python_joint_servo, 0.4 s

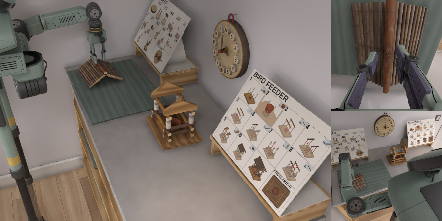R joints -97 100 80 101 78 97 76, 578 350 120, 0 0 -100, -99 -14 0, 34. Torso joints 604. Base. Camera 233 -1357 982, 32 76 -57, 92 -38 1
arm.servo_j([-1.687, 1.749, 1.398, 1.767, 1.358, 1.700, 1.325])
arm.gripper.move(0.034)
torso.move(0.604)
base.move(0.000, 0.000, 0.000)

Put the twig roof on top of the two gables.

arm.servo_j([-1.698, 1.739, 1.404, 1.749, 1.371, 1.701, 1.390])
